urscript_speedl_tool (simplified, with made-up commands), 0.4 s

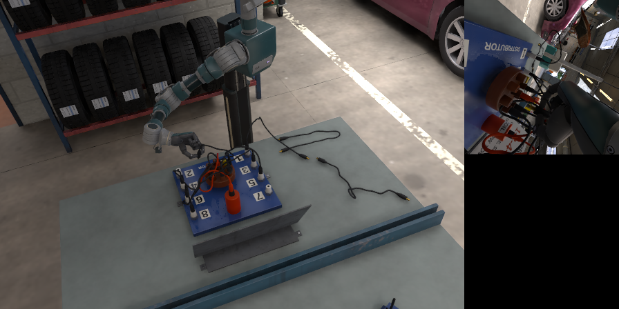R -236 1134 1230, 64 32 -70, 72 6 69, 4, tips 19 32 107, 21 57 109, 6 45 62, -10 43 55, -22 42 50. Base. Camera 1283, -6 68 73, 100 9 0

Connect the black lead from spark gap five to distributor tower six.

speedl(in_tool([0.023, 0.005, 0.096, 0.00, 0.00, 0.00]), a=5)
rq_move(255)
set_thumb([0.004, 0.000, -0.002])
set_index([-0.001, 0.000, -0.003])
set_middle([0.000, 0.000, 0.000])
set_ring([0.000, 0.000, 0.000])
set_little([0.000, 0.000, 0.000])
set_base([0.000, 0.000, 0.000])
